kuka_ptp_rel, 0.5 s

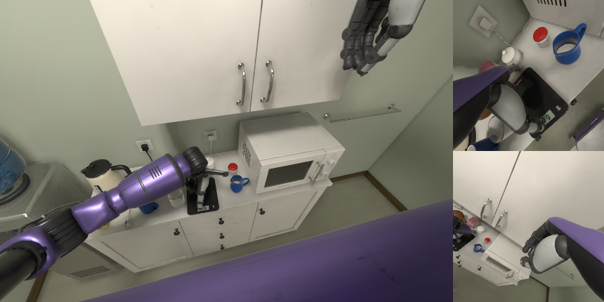R joints 95 71 -41 128 93 -110 53, 507 -470 1538, 0 0 -100, 100 0 0, 14, tips 27 62 217, 37 102 219, 7 102 219, -22 103 213, -49 107 191. L joints 49 10 -73 86 30 -89 54, 652 -5 835, -31 19 -93, -92 17 35, 119, tips 31 -9 218, 47 -251 169, 10 -59 164, -16 -55 157, -34 -59 145. Torso joints 658. Head -14 44. Camera 115 -20 1698, 69 -17 -71, -24 -97 0

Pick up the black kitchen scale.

L: PTP_REL {A1 -1.53, A2 -1.47, A3 1.11, A4 1.20, A5 -2.26, A6 -4.63, A7 8.34}
L: GRIP(118.0)
L: SET_index({index_x -3.0, index_y 2.6, index_z 3.4})
